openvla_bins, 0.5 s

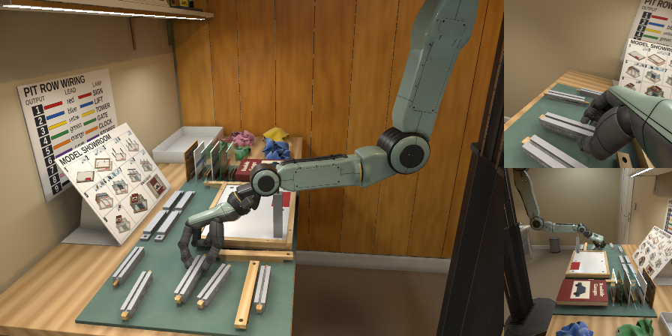R -132 232 894, -18 98 -3, -96 -17 23, 19, tips 20 36 148, 31 75 149, 8 74 149, -13 48 77. Base. Camera 581, -3 -93 -36

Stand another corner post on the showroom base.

128 115 123 128 128 128 8 128 127 128 128 128 128 128 128 128 128 128 125 128 128 128
